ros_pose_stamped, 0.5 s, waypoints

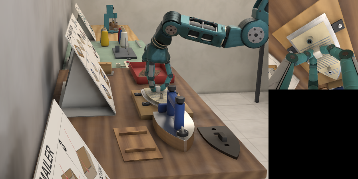R 538 -28 54, 4 4 -100, -67 74 0, 8, tips 0 -6 153, 22 13 151, -5 3 153. Base. Camera 491 1304 452, 9 -95 -29, -100 -9 0
pose: {position: {x: 0.5384, y: -0.0277, z: 0.0542}, orientation: {x: -0.359, y: 0.933, z: 0.010, w: 0.024}}
gripper: {position: 0.0084}
thumb: {thumb_x: 0.0000, thumb_y: -0.0056, thumb_z: 0.1530}
index: {index_x: 0.0222, index_y: 0.0128, index_z: 0.1514}
middle: {middle_x: -0.0054, middle_y: 0.0031, middle_z: 0.1533}
base: {forward: 0.0000, left: 0.0000, turn_left: 0.000}

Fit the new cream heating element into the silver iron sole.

pose: {position: {x: 0.5384, y: -0.0277, z: 0.0522}, orientation: {x: -0.359, y: 0.933, z: 0.010, w: 0.025}}
gripper: {position: 0.0109}
thumb: {thumb_x: 0.0000, thumb_y: -0.0106, thumb_z: 0.1520}
index: {index_x: 0.0322, index_y: 0.0188, index_z: 0.1504}
middle: {middle_x: -0.0084, middle_y: 0.0051, middle_z: 0.1523}
base: {forward: -0.0009, left: 0.0000, turn_left: 0.000}
